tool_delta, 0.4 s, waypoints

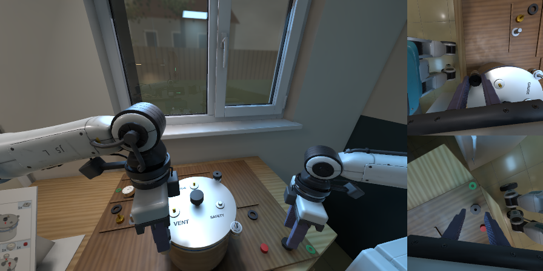R 263 438 254, -1 100 0, -38 -1 -92, 50. L -91 327 186, 0 100 0, -29 0 96, 31. Base. Camera 513, 0 41 91, 100 0 0

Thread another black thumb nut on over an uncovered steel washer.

R502500507500501489500 L500500500500500501492 B500500500
